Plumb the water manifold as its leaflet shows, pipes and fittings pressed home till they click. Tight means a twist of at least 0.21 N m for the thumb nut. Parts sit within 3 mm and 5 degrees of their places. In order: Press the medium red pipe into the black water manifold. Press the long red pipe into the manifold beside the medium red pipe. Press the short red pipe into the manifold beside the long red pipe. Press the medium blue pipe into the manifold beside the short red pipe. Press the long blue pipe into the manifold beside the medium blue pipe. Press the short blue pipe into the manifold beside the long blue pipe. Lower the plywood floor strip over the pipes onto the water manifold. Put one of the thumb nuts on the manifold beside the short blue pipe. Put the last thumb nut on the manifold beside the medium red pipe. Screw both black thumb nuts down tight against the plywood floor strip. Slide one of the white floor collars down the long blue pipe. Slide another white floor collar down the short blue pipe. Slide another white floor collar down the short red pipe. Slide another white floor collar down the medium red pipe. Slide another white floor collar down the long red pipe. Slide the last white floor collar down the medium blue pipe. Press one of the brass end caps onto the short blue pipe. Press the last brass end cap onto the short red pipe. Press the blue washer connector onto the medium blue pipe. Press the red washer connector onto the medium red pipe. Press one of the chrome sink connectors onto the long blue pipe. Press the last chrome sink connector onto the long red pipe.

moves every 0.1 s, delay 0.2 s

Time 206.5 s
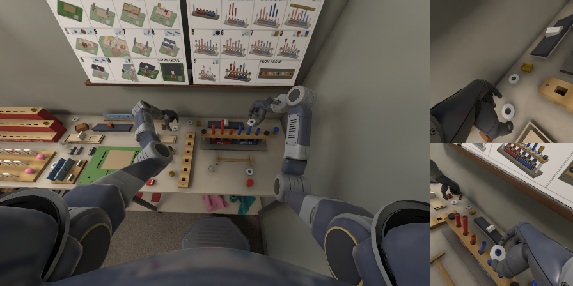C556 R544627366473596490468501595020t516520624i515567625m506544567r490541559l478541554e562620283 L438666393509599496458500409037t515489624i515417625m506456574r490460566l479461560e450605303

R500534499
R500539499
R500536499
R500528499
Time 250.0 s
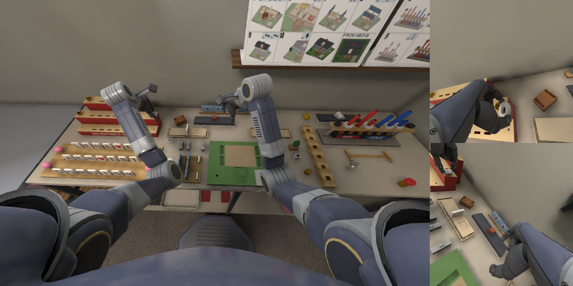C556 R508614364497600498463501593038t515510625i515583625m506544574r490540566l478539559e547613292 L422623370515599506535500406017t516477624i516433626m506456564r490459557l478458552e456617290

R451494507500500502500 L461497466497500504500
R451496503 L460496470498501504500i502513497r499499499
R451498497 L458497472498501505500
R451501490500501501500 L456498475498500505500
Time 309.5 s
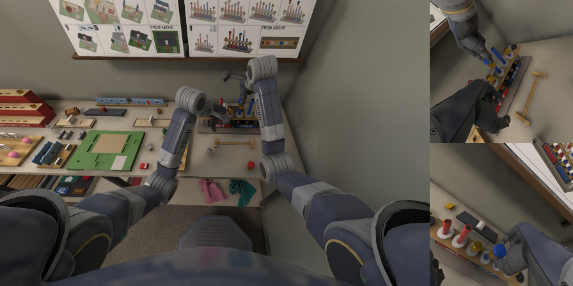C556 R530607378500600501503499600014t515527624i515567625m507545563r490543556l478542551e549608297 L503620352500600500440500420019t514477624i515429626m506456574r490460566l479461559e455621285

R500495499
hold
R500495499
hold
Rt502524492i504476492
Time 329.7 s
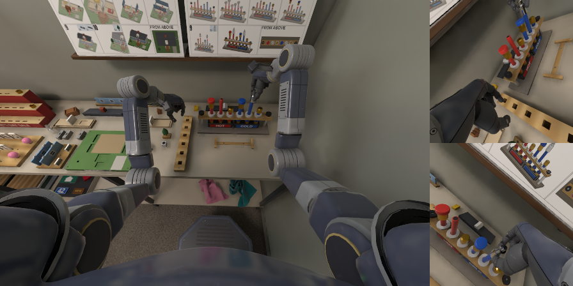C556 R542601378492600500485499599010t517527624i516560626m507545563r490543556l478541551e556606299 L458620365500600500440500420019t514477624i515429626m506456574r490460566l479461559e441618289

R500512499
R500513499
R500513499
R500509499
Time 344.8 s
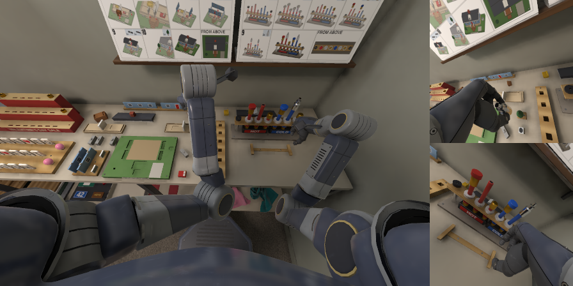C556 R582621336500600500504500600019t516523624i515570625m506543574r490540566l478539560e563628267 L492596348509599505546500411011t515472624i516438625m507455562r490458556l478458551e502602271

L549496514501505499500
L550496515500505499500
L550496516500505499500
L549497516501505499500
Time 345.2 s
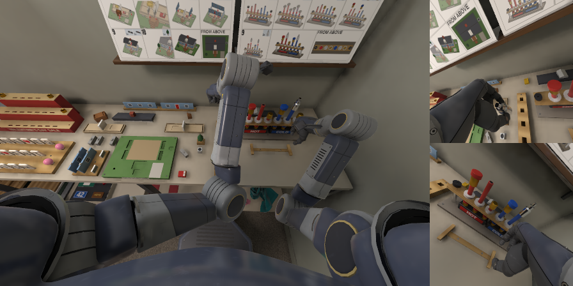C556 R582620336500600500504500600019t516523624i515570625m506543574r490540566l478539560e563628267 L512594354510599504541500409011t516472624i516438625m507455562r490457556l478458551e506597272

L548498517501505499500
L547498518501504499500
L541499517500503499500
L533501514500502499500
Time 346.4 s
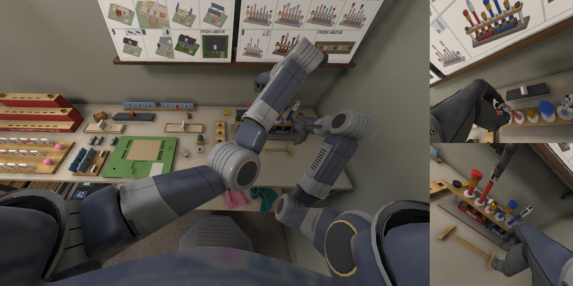C556 R582620336500600500504500600019t516523624i515570625m506543574r490540566l478539560e563628266 L552595368511599503531500405011t516472624i516438625m507455562r490457556l478458551e509574283

L497499499
L496499499
hold
hold
L499502500
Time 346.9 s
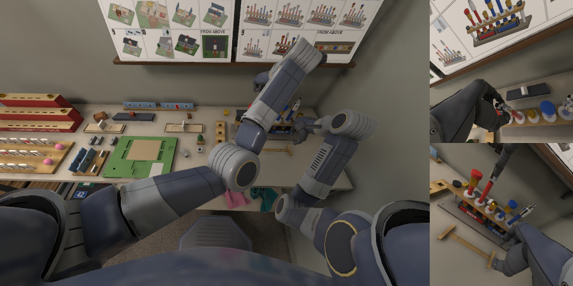C556 R582620336500600500504500600019t516523624i515570625m506543574r490540566l478539560e563628266 L551595368511599503531500405011t516472624i516438625m507455562r490457556l478458551e509575283

L499505501499500501500
L499507501
L499507500
L499508498
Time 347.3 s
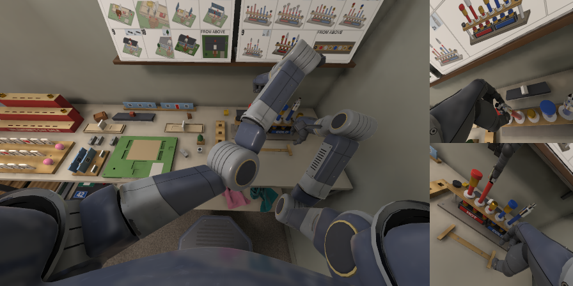C556 R582620336500600500504500600019t516523624i515570625m506543574r490540566l478539560e563628266 L551597369510600502531499405011t516472624i516438625m507455562r490457556l478458551e509575284

L499507498
hold
L498502499
hold
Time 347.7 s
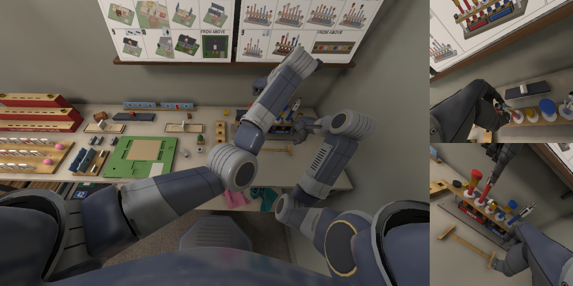C556 R582620336500600500504500600019t516523624i515570625m506543574r490540566l478539560e563628267 L551600369510599502531499405011t516472624i516438625m507455562r490457556l478458551e509577284

hold
L499504499t501478493i503520493
L499508499t502469487i505529487m500500501
L498510499t503468487i506530487
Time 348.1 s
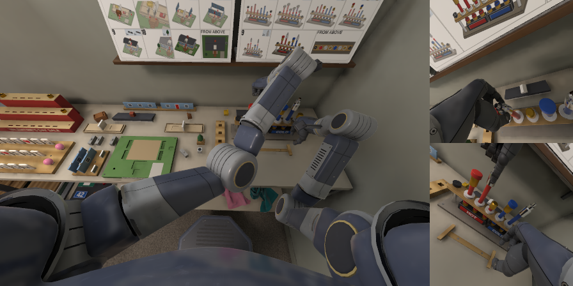C556 R582620336500600500504500600019t516523624i515570625m506543574r490540566l478539560e563628267 L551601369510599502531499405011t516472624i516438625m507455562r490457556l478458551e509577284

L498510500t503468487i506531486
L498512499
L498513499
L498513500
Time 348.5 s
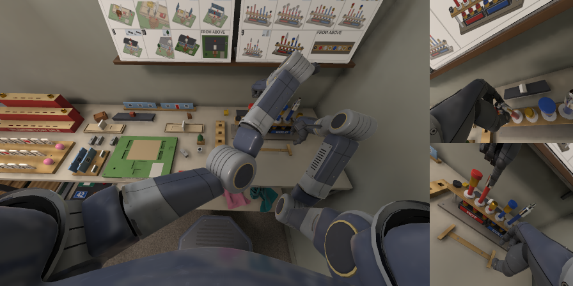C556 R582620337500600500504500600019t516523624i515570625m506543574r490540566l478539560e563628267 L551603370510599503531500405010t517471624i515438625m507455563r490457556l478458551e508579284

hold
L498505499
L498500499
L498497500
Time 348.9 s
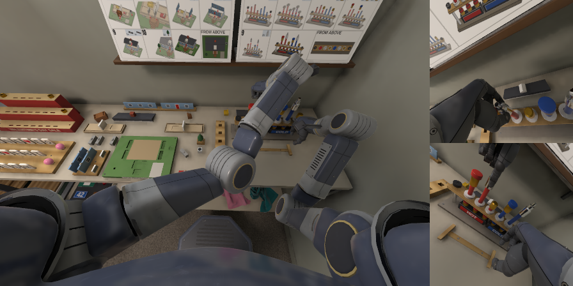C556 R582620337500600500504500600019t516523624i515570625m506543574r490540566l478539560e563628267 L551604370510599503531500405010t517471624i515438625m507455563r490457556l478458551e508579284

L498496499
L498495499
hold
hold
L498498499t501475491i504524490
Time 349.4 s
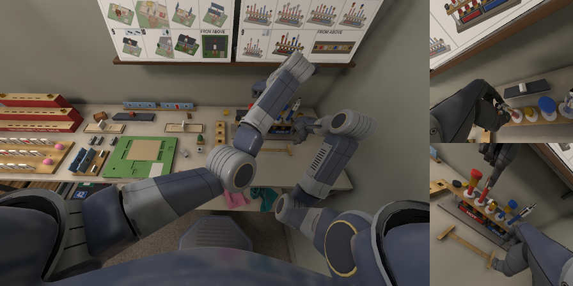C556 R582620336500600500504500600019t516523624i515570625m506543574r490540566l478539560e563628266 L551603369509600502531499405010t517472624i515439625m507455563r490457556l478458551e508578283

L498500499t500491498i501508498
L498500499t500501500i499499500
Lt500502500i497498500
Lt500503500i499497500
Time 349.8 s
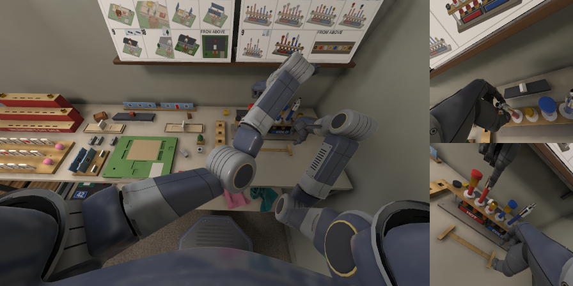C556 R582620336500600500504500600019t516523624i515570625m506543574r490540566l478539560e563628267 L551603369510599502531499405012t517473625i516437626m507455563r490457556l478458551e508578284

Lt500503500i499496500
Lt499504500i499494500m500501504r500502504l500502504
Lt498503500m500500504r500501503l500501503
L499500498t499500500m500501506r500502507l501502506
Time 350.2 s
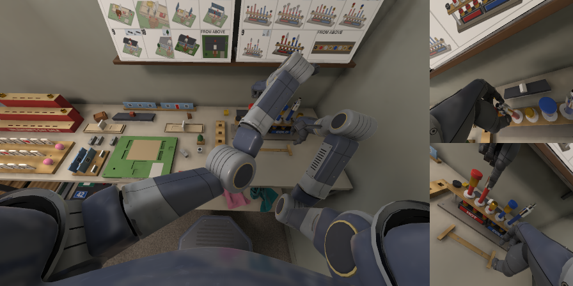C556 R582620336500600500504500600019t516523624i515570625m506543574r490540566l478539560e563628266 L551603369510600502531499405018t517477625i515433626m507455564r490458557l478459552e508578283

L499501497t499498500m500500504r500501505l501501504
Lr500500504l500500503
Lm500500502r500500502l500500502
Lm499500502r500500502
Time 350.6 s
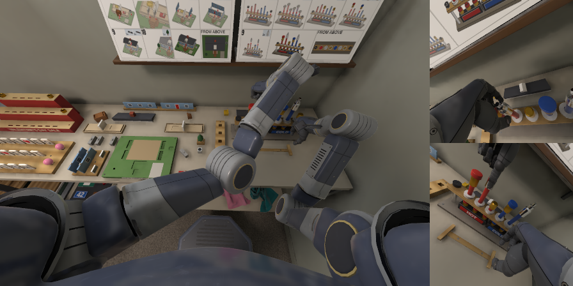C556 R582620336500600500504500600019t516523624i515570625m506543574r490540566l478539560e563628266 L551604369510600502531499405019t515477625i515430626m507456570r490459564l478461558e508579283

Lm499500502
L499493499t500507500i500493500m500500502l501500501
L499483499t500514500i500486500
L498474499m500500501
L496469498i500493499m500501501
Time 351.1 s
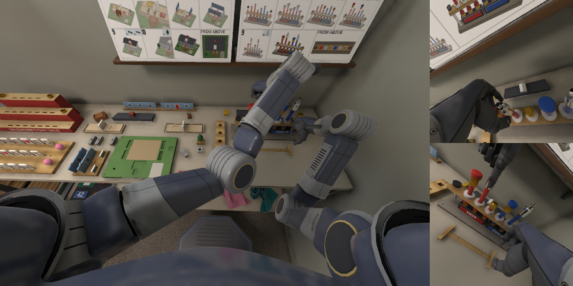C556 R582620336500600500504500600019t516523624i515570625m506543574r490540566l478539560e563628266 L551601369510599502531499405029t515483625i515422626m506456573r490459566l479461559e509577284

L487473495
L473483491500500501500
L461494491e499521491
L452501494499500502500e495524494
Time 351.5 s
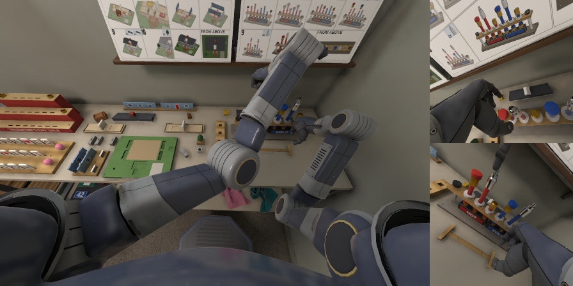C556 R582620336500600500504500600019t516523624i515570625m506543574r490540566l478539560e563628266 L545590367509600502531499405039t515490625i515416625m506457574r490459566l479461560e509576283

L448505497e492524498
L448508501499500502500e490522501
L448510503
L449511505500500502500
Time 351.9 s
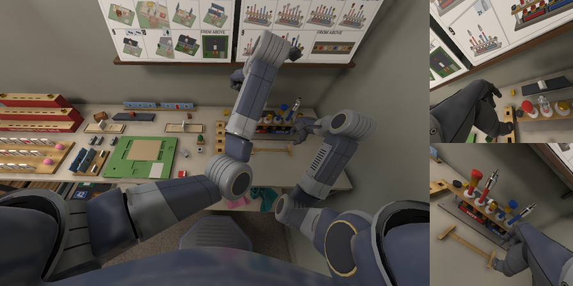C556 R582621336500600500504500600019t516523624i515570625m506543574r490540566l478539560e563628266 L524592366507600501531499405039t515491625i515416625m506457574r490459566l479461560e506587281

L450512507500500503500
L450513508
L450514509499500502500
L450514509499500502500e485509509
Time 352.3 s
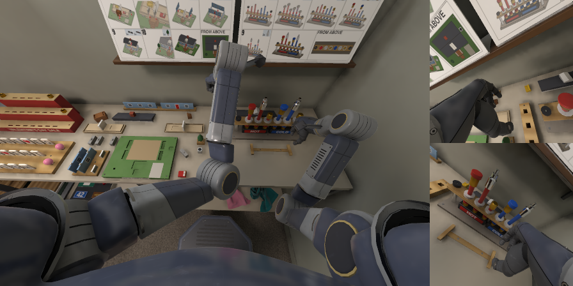C556 R582620336500600500504500600019t516523624i515570625m506543574r490540566l478539560e563628266 L504597369504600501531500405039t515491625i515416625m506457574r490459566l479461560e501593283

L452515510500499502500e485508509
L453516511500500502500e484509510
L458514510
L468510508500500501500
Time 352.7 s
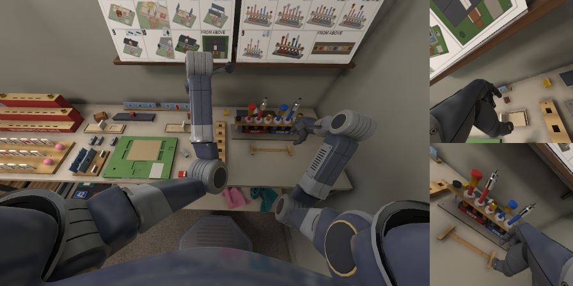C556 R582621336500600500504500600019t516523624i515570625m506543574r490540566l478539560e563628266 L480604375501600500531500405039t515491625i515416625m506457574r490459566l479461560e493600288

L481506505
L492502501
L498500499
hold
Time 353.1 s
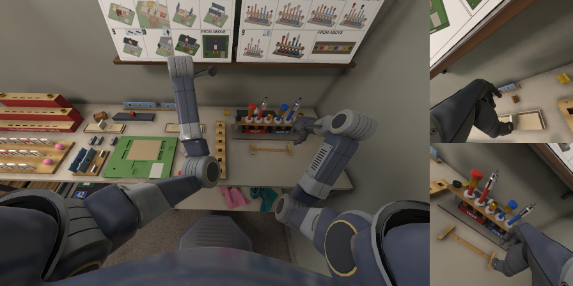C556 R582620336500600500504500600019t516523624i515570625m506543574r490540566l478539560e563628266 L471608377500600500531500405039t515491625i515416625m506457574r490459566l479461560e489601290

hold
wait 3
L500499500
hold
hold
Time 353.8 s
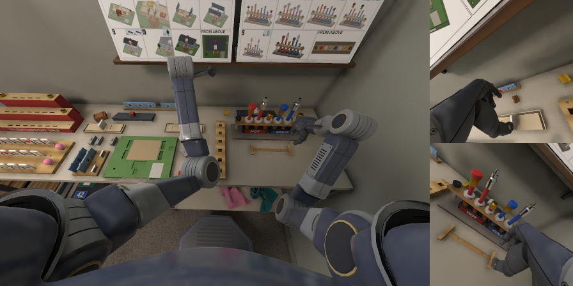C556 R582620336500600500504500600019t516523624i515570625m506543574r490540566l478539560e563628266 L471608377500600500531500405039t515491625i515416625m506457574r490459566l479461560e489601290

hold
hold
hold
hold
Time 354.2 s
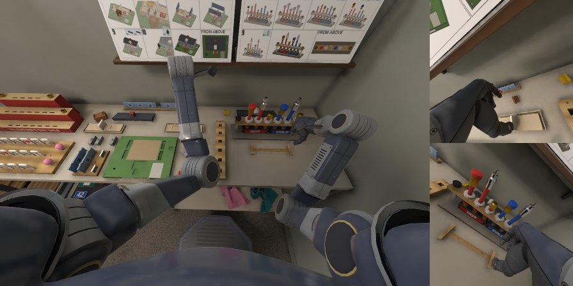C556 R582620336500600500504500600019t516523624i515570625m506543574r490540566l478539560e563628266 L471608378500600500531500405039t515491625i515416625m506457574r490459566l479461560e489601290

hold
hold
hold
hold
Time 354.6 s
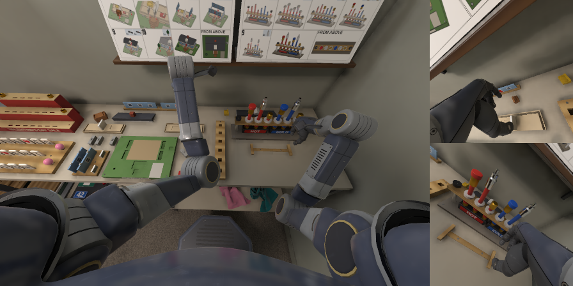C556 R582620336500600500504500600019t516523624i515570625m506543574r490540566l478539560e563628266 L471608378500600500531500405039t515491625i515416625m506457574r490459566l479461560e489601290

done
